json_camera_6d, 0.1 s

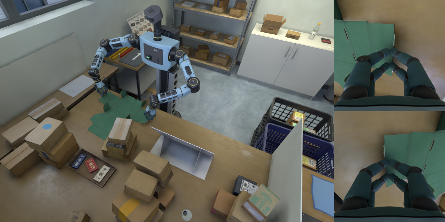R -577 -156 1720, 19 78 60, 82 20 -53, 0, tips 19 -8 133, 19 6 130, -19 6 131, -19 -7 131. L -146 48 1541, -26 56 79, 81 57 -14, 0, tips 18 7 133, 19 -6 130, -19 -6 131, -19 7 131. Base. Camera 1186, 3 -70 -72
{"right": {"position": [-0.577, -0.156, 1.720], "rotation": [0.533, -0.595, 0.601, 0.823, 0.202, -0.531], "gripper": 0.000, "thumb": [0.019, -0.008, 0.133], "index": [0.019, 0.006, 0.130], "middle": [-0.019, 0.006, 0.131], "ring": [-0.019, -0.007, 0.131]}, "left": {"position": [-0.146, 0.048, 1.541], "rotation": [0.532, -0.598, 0.600, 0.807, 0.572, -0.145], "gripper": 0.000, "thumb": [0.018, 0.007, 0.133], "index": [0.019, -0.006, 0.130], "middle": [-0.019, -0.006, 0.131], "ring": [-0.019, 0.007, 0.131]}, "base": [0.000, 0.000, 0.000]}

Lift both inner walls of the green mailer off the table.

{"right": {"position": [-0.553, -0.165, 1.689], "rotation": [0.536, -0.595, 0.600, 0.820, 0.196, -0.538], "gripper": 0.000, "thumb": [0.019, 0.002, 0.129], "index": [0.019, 0.003, 0.129], "middle": [-0.019, 0.002, 0.129], "ring": [-0.019, -0.003, 0.129]}, "left": {"position": [-0.168, 0.016, 1.530], "rotation": [0.531, -0.599, 0.600, 0.805, 0.577, -0.137], "gripper": 0.000, "thumb": [0.018, -0.001, 0.129], "index": [0.019, -0.002, 0.129], "middle": [-0.019, -0.002, 0.129], "ring": [-0.019, 0.002, 0.129]}, "base": [0.000, 0.000, 0.000]}
